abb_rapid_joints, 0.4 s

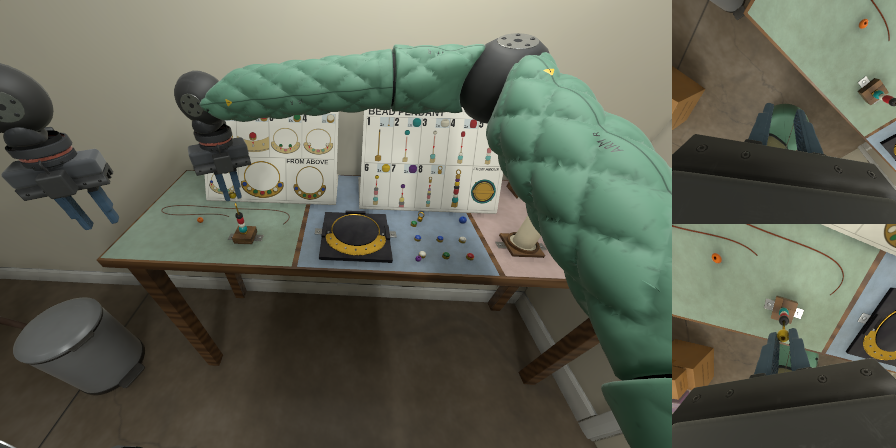R joints 104 -2 -95 93 -76 84 -121, 609 319 146, 0 1 -100, 55 -83 -1, 15. L joints -15 81 38 135 99 -112 76, 452 501 180, 0 0 -100, 56 -83 0, 30. Torso joints 500. Head 7 41. Camera 143 17 488, 75 9 -66, 12 -99 0
T_ROB_R: MoveAbsJ [104.5,-1.9,-94.8,92.6,-76.0,83.7,-120.5], vmax, fine, tool0;
T_ROB_R: g_MoveTo 15.1;
T_ROB_L: MoveAbsJ [-15.0,80.8,37.8,135.1,99.2,-112.1,76.3], vmax, fine, tool0;
T_ROB_L: g_MoveTo 30.2;
Set_torso [500.2];
Set_head [6.9,40.6];

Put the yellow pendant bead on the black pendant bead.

T_ROB_R: MoveAbsJ [104.3,-1.9,-95.0,92.8,-76.3,83.4,-120.4], vmax, fine, tool0;
T_ROB_R: g_MoveTo 8.7;
